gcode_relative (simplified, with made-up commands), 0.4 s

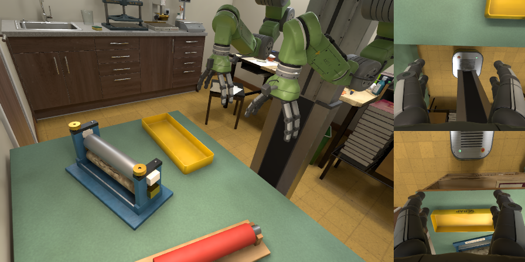R 362 -140 1023, 0 0 -100, 0 100 0, 126, tips 18 -74 147, 18 74 147, -18 74 147, -18 -74 147. L 367 126 1034, 0 0 -100, 0 -100 0, 126, tips 18 74 147, 18 -74 147, -18 -74 147, -18 74 147. Base. Camera 899 411 1336, -55 -64 -54, -80 59 11

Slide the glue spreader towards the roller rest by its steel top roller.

T1 G91 G1 X11.6 Y-0.9 Z6.4 A0.2 B-1.3 C3.5 S112.2
T1 M100 (thumb) 0.0 12.0 0.0
T1 M100 (index) 0.0 -11.0 0.0
T1 M100 (middle) 0.0 -11.0 0.0
T1 M100 (ring) 0.0 11.0 0.0
T2 G91 G1 X11.7 Y-5.2 Z5.5 A-0.2 B-1.1 C3.5 S111.7
T2 M100 (thumb) 0.0 -12.3 0.0
T2 M100 (index) 0.0 12.3 0.1
T2 M100 (middle) 0.0 12.3 0.1
T2 M100 (ring) 0.0 -12.3 0.1
